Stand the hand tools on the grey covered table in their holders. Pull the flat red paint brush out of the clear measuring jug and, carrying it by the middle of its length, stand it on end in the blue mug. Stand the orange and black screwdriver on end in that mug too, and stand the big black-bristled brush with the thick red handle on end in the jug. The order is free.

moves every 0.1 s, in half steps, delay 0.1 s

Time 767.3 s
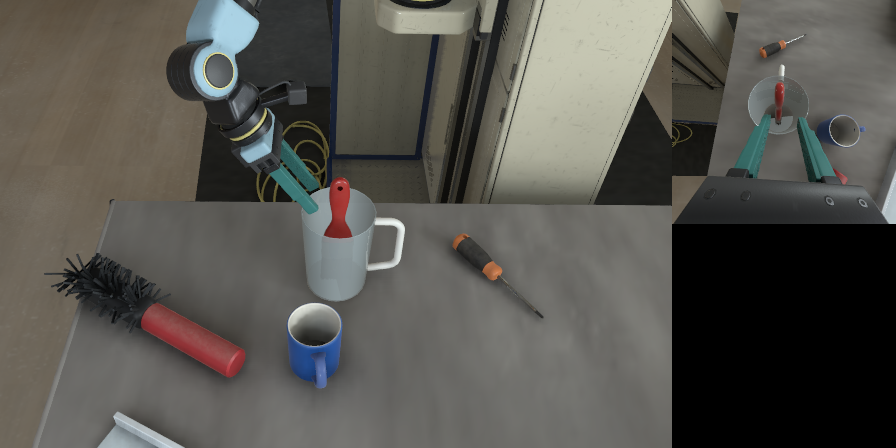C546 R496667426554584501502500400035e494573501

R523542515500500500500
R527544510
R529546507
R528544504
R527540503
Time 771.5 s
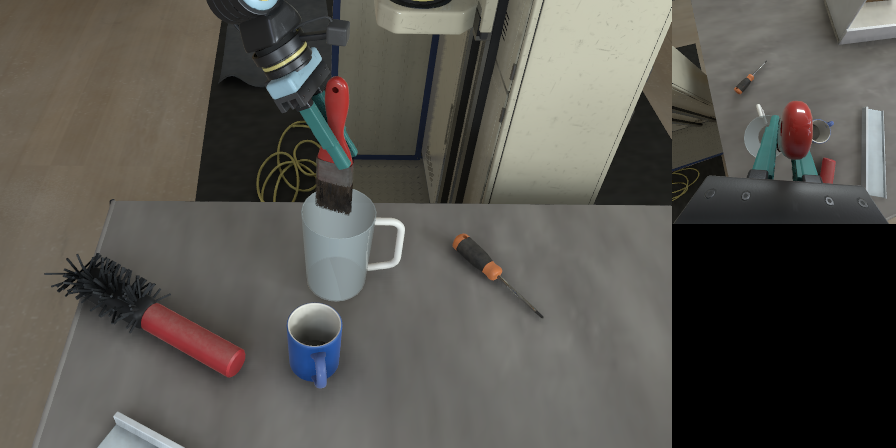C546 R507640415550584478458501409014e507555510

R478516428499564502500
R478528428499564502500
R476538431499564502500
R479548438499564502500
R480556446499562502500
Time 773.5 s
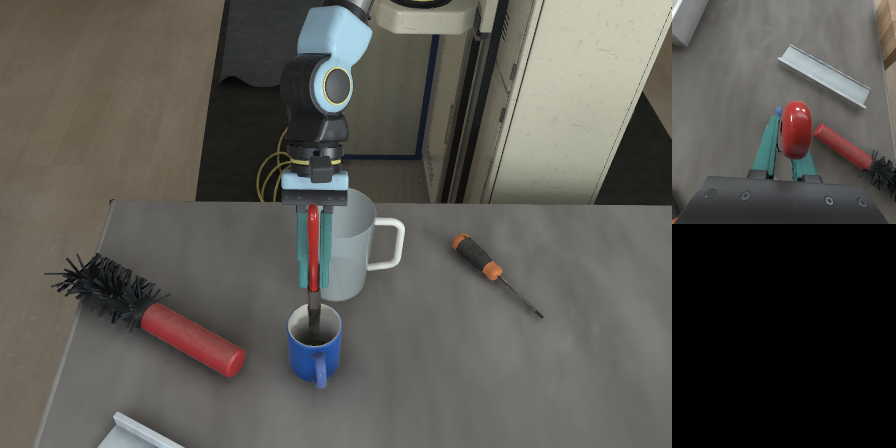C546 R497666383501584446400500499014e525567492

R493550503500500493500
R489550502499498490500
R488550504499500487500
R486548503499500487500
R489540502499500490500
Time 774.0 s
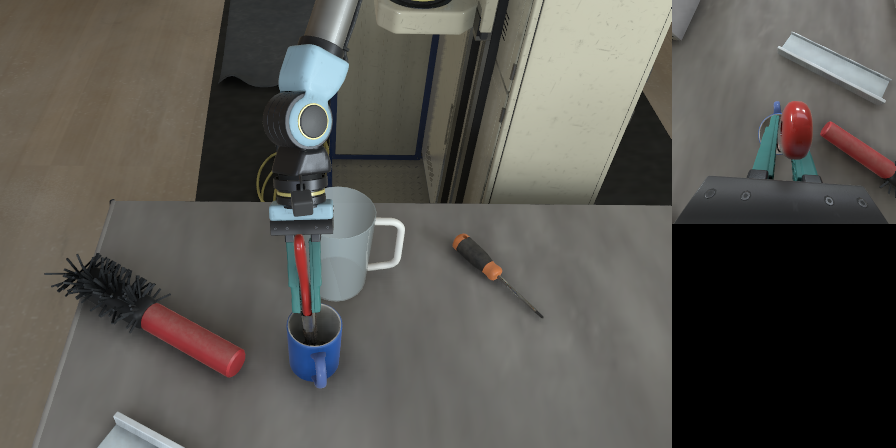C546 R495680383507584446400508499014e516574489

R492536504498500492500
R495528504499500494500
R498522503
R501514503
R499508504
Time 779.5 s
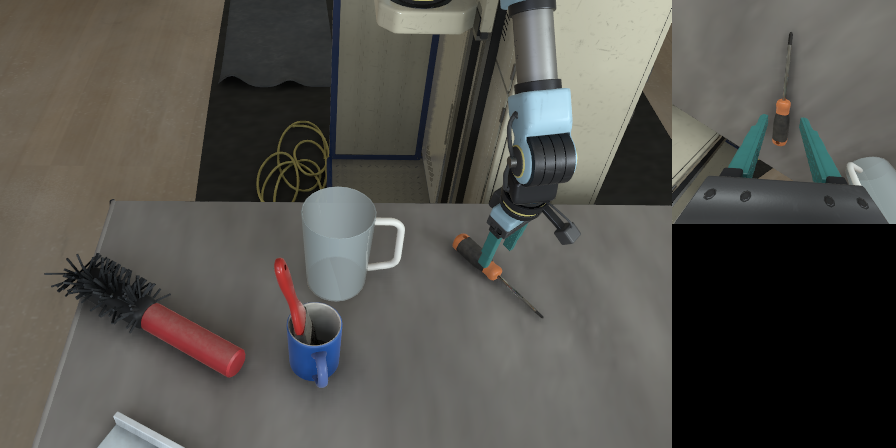C546 R571701431497598520421510440046e559576484

hold
hold
R501506506
R503512507
R504522508
R504530508501498498500
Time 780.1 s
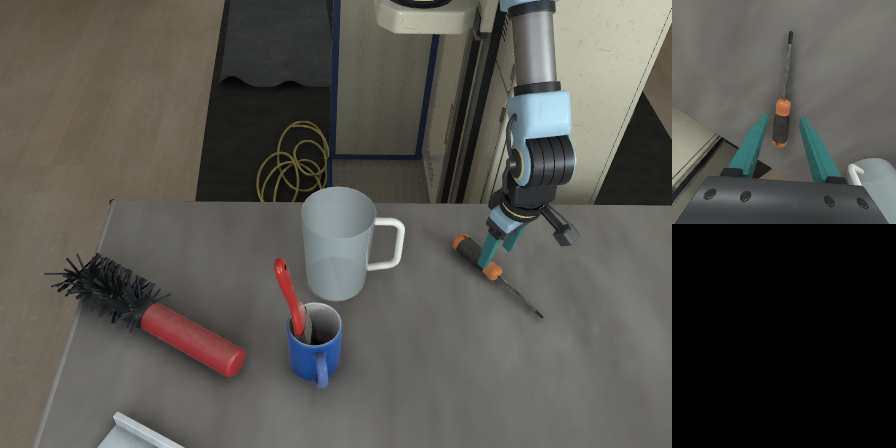C546 R571702431497598520421510440046e559576484

R503536509
R502538508500500500500
R501534506
R499528504
R499520504
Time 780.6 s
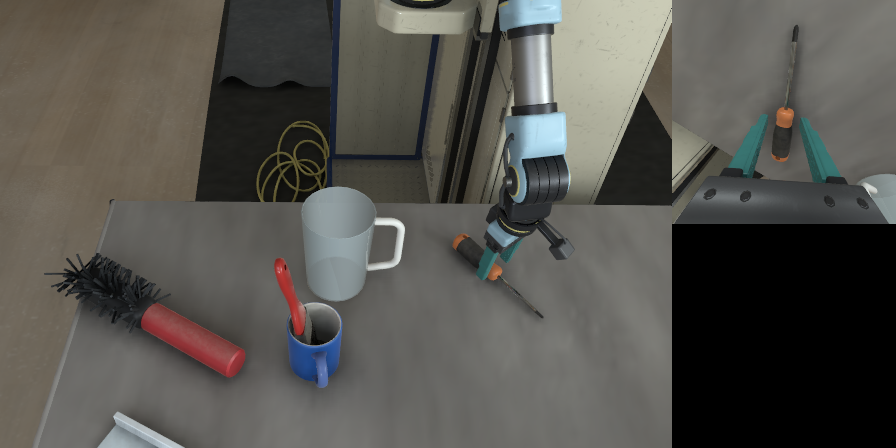C546 R572711433498598520421511439046e560582481

R499512504
R499506502
hold
hold
R501500503500500500460
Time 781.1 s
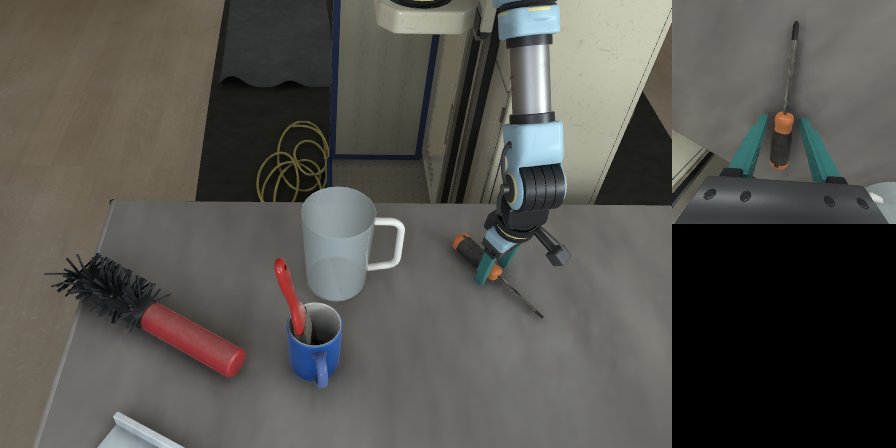C546 R572714433498598520421510439046e560584480

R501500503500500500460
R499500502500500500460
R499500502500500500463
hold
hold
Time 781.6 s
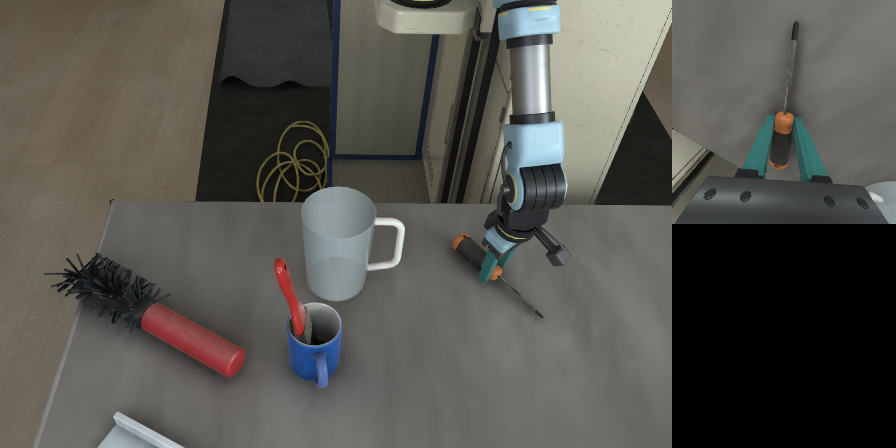C546 R572714433497598520421511439027e560584480

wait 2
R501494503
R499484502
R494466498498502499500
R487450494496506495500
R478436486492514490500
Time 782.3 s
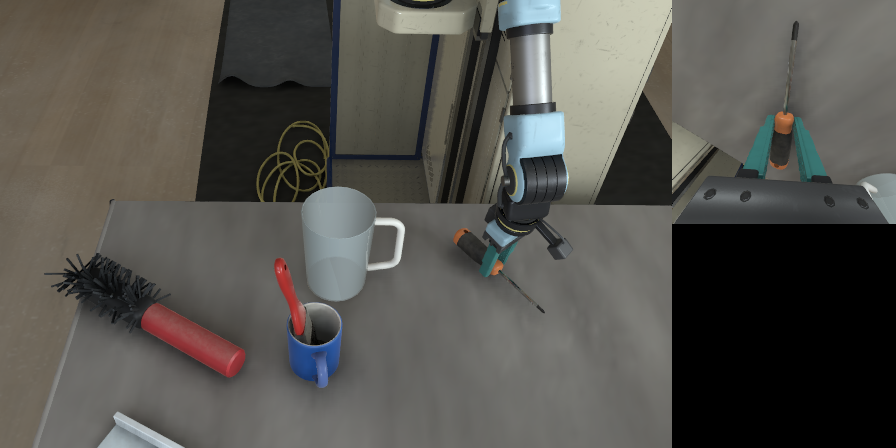C546 R571709432498598519421511440027e560581482

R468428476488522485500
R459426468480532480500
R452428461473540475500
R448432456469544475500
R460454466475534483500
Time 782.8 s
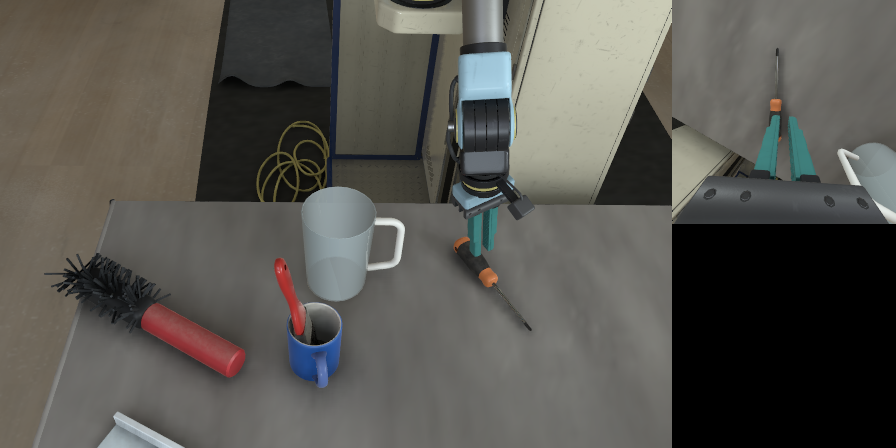C546 R561689424519598499409517462008e545566490

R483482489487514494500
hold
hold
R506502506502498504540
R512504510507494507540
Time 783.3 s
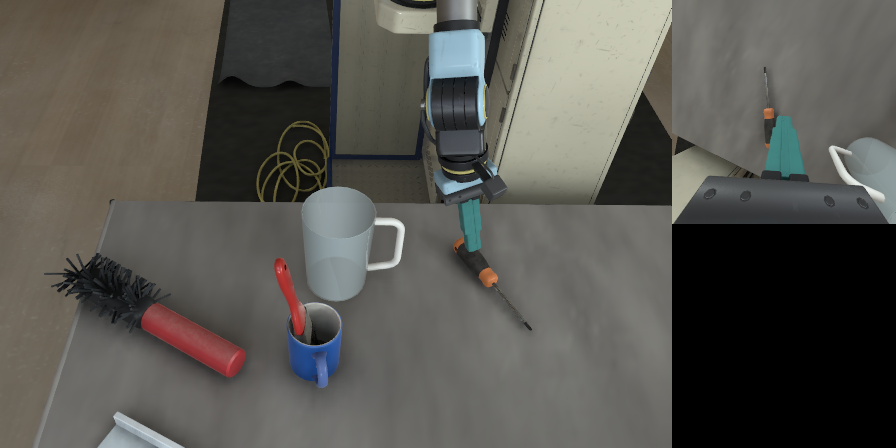C546 R557685421523597489406518470000e538561495

R523514515514490514540
R531524523520486520534
R538536525522482524500
R537546524521482526500
R532550521518486524500
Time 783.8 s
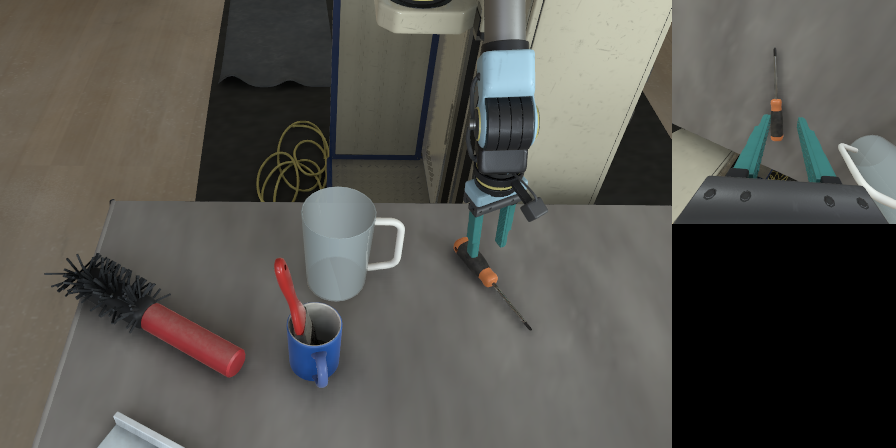C546 R565691425506600506408508461044e552566491

R525548517512488518500e546556470
R516538513508492513500e521546476
R509524508504496508500e508534481
R504510505e502522487
Re499514490
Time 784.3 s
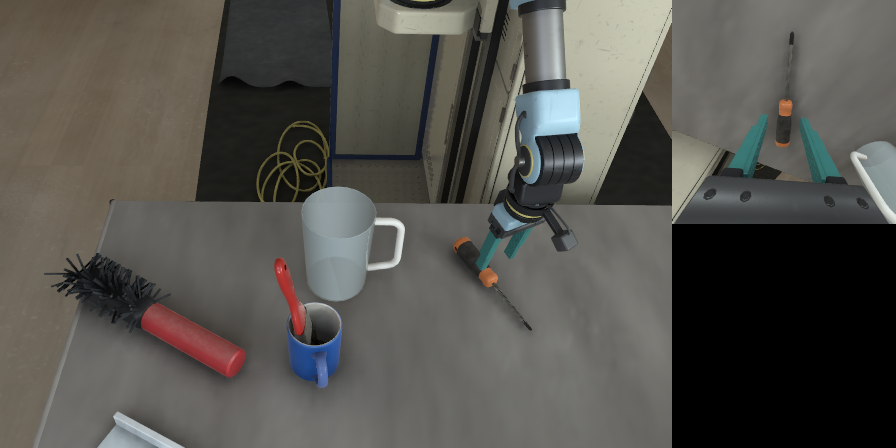C546 R571701428492598516411500454046e562576485

hold
R499502502
hold
hold
R498506503
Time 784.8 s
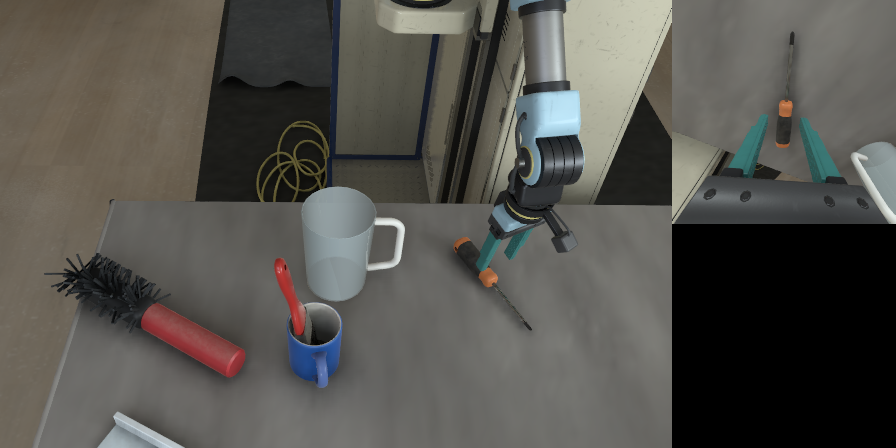C546 R570701428492599515411500454046e562576485

R498514503500498500500
R498524503
R495530504499498502500
R495536504499498502500
R497538505500498500500
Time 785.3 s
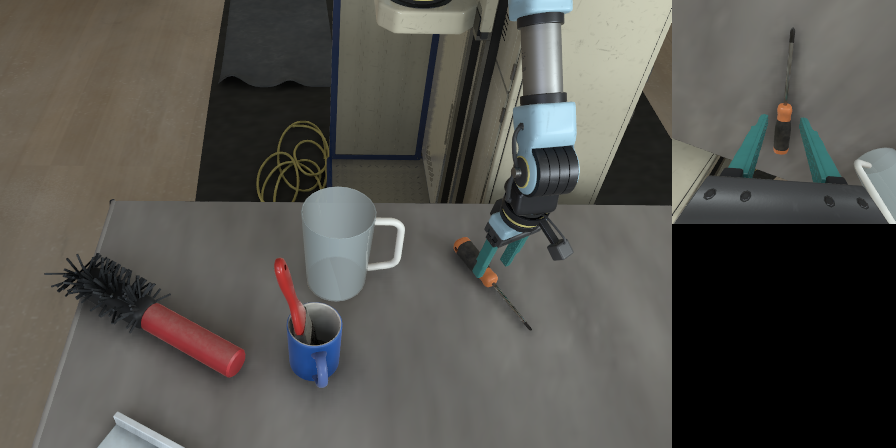C546 R570707429491598515412500453046e563579483

R497534505
R498528506
R499520504
R499512502
R499506502
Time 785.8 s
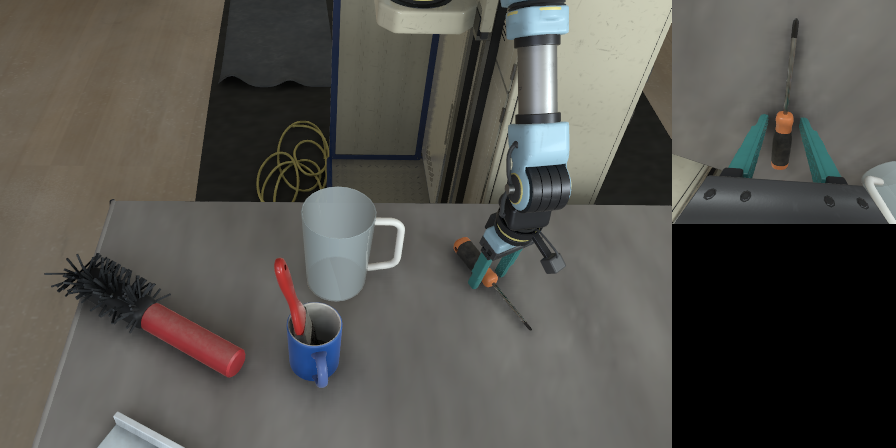C546 R569714429491598515412500452046e564584481

hold
R499502502500500500460
R499500502500500500460
R499500502500500500460
R501500503500500500464
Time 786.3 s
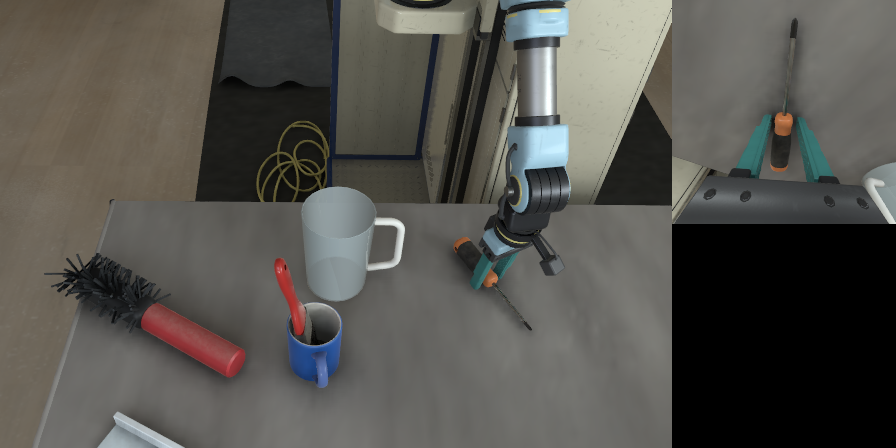C546 R569715429491598515412500452032e564585480

hold
hold
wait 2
R498494503
R498484503498500499500
R496466499
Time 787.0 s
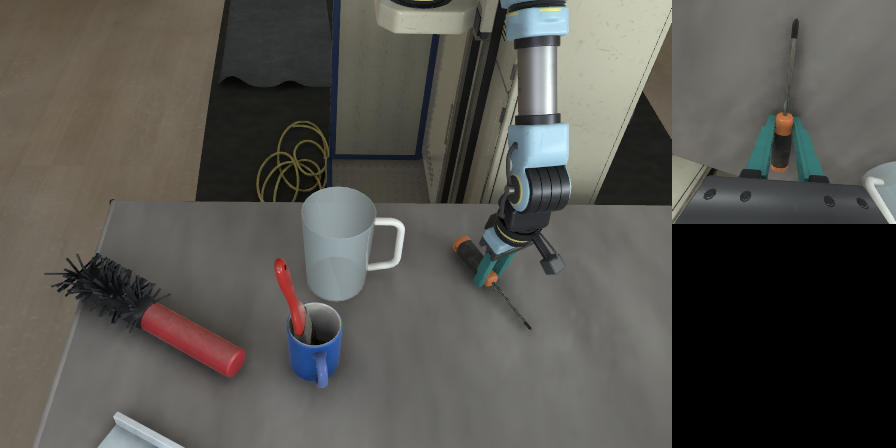C546 R569714429491598515412500452023e564584481

R490452493497504498500
R480438487493512493500e462466511
R470430480488522485500
R464428471480530480500
R458430465474538478500
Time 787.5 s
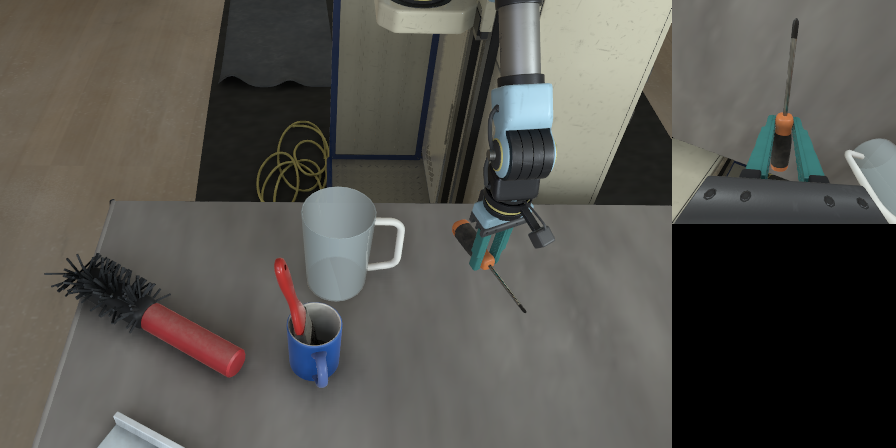C546 R564698425501600508407504463023e556574485

R453434462469542477500e455454532
R452440461466544480500e475458534
R448444459464546486500e488464533
R444448458462546492500e490470529
R444454458460546495500e492476523
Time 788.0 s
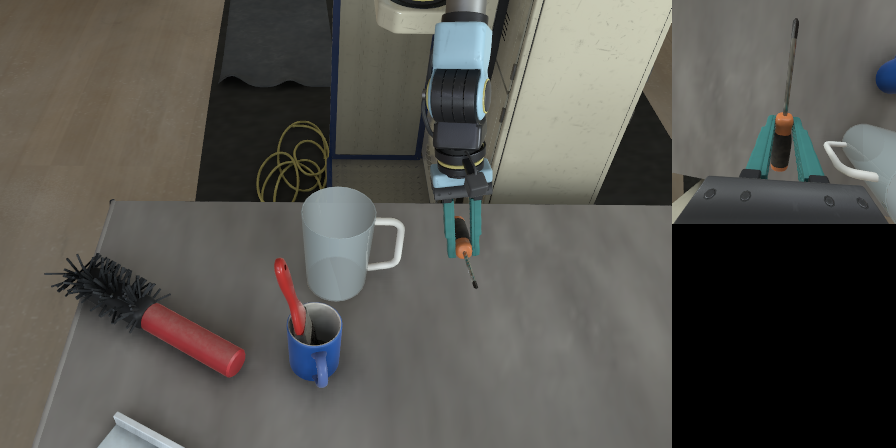C546 R551681414515595473401515500023e545559496

R441456459460546500500e493482517
R440462460460546507500e489490509
R436468463462546511500e480500501
R437472465464546515500e486510488
R437474468466546518500
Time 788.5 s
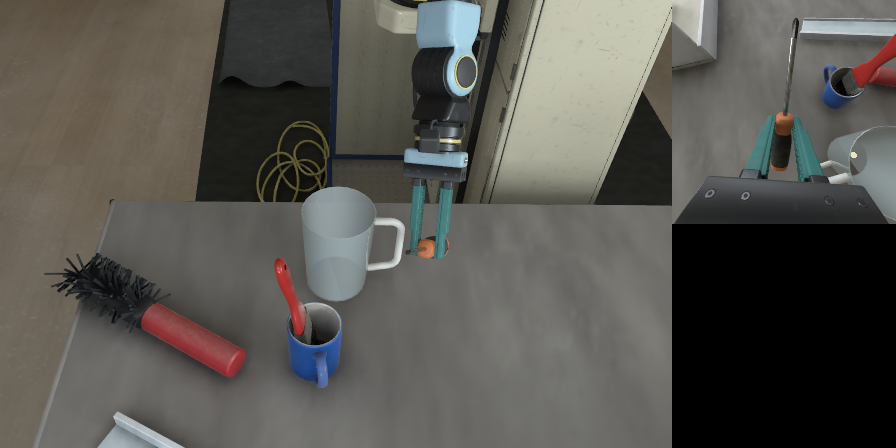C546 R534671402491578438408518536023e541553503

R444478472470542521500
R452484478475536520500
R467490485483526515500
R481494492489516509500
R492498497495508504500
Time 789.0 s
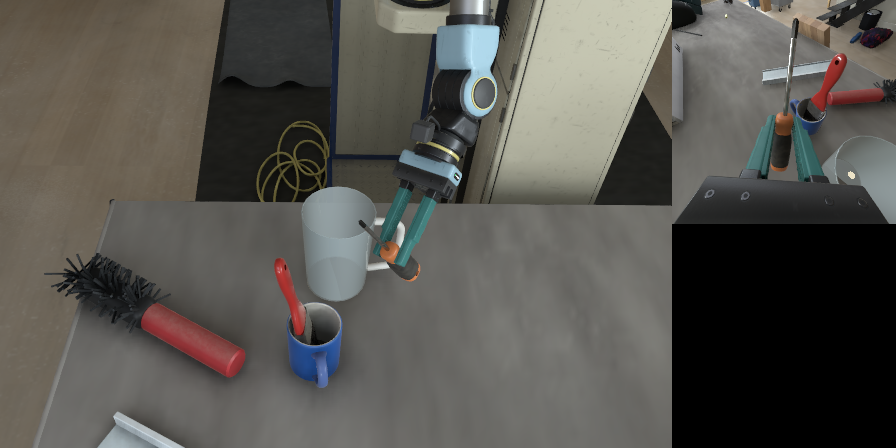C546 R522666396459559431421516560023e545557498

hold
hold
hold
R491498499497506505500
R483496493493512510500
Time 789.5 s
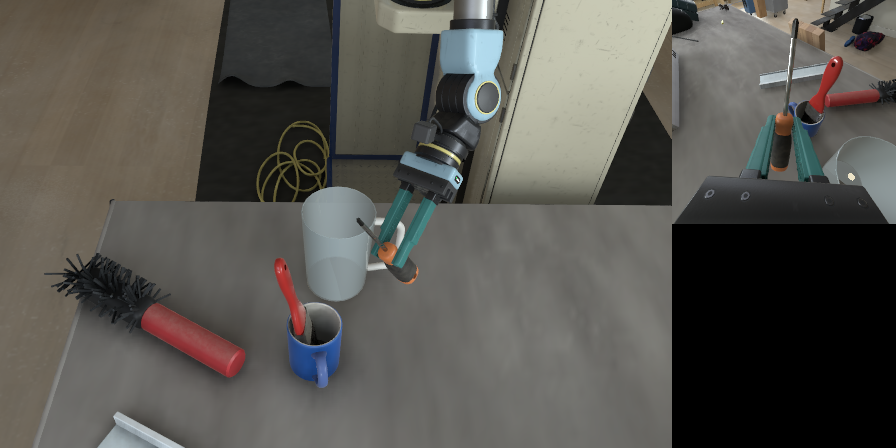C546 R521665395456558431423516562023e546558497

R470494487489522517500e510540466
R458492484487534523500e514556454
R446492481486542532500e515578441
R444490480487546537500e514598432
R444496482489550538500
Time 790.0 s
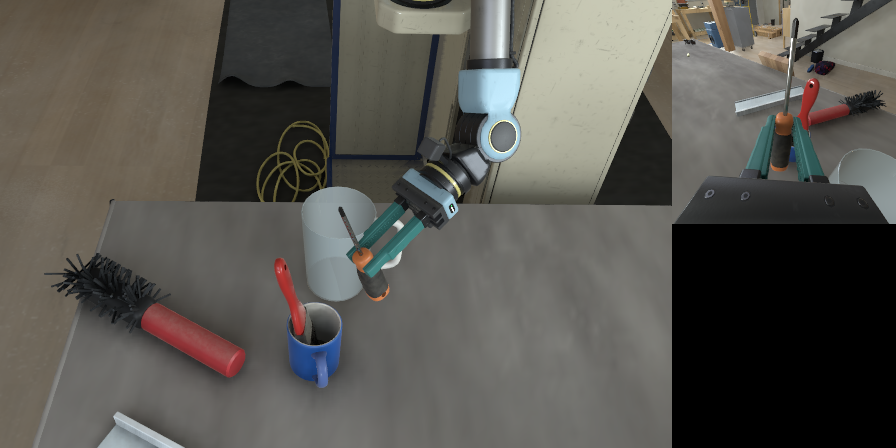C546 R510663390427538443441508580023e549568489

R451500487493548536500
R462508492497538529500
R472518496499526523500
R484528499500514514500
R494538501498506506500
